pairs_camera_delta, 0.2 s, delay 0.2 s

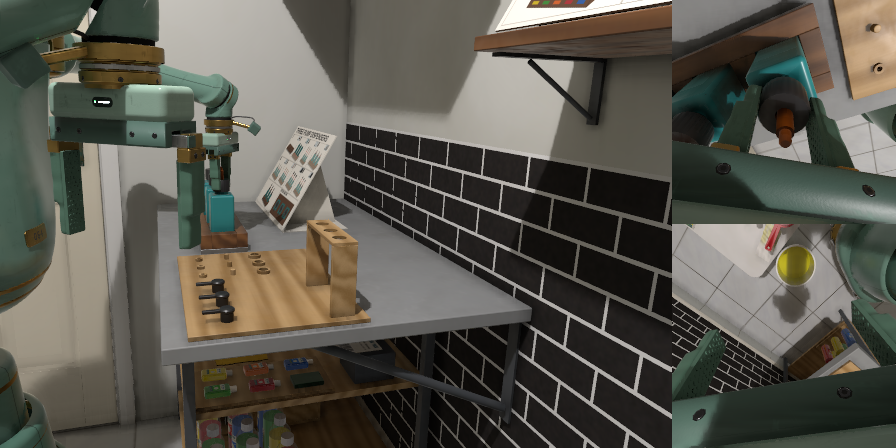R -182 2 473, -3 97 23, -96 -10 27, 110. L -276 -97 1292, -2 97 24, -27 22 -94, 39. Base. Camera 375, 3 -97 -23

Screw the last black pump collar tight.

R: position x=+0 y=+0 z=+0 | L: position x=+0 y=+0 z=+0 rotation rx=+0.2 ry=+2.2 rz=+0.3 grip=+15
